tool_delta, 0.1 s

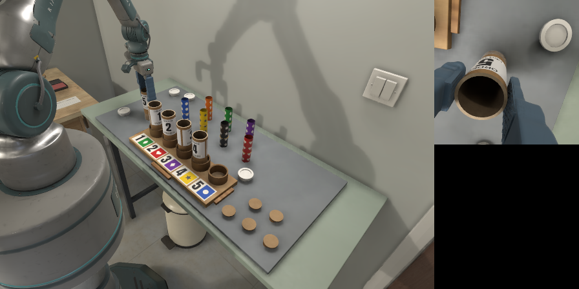R -279 551 991, 0 100 -1, -62 0 79, 49. Base. Camera 667, 2 63 77, 100 -3 0

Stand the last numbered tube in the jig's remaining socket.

R500500498500500500496 B500500500
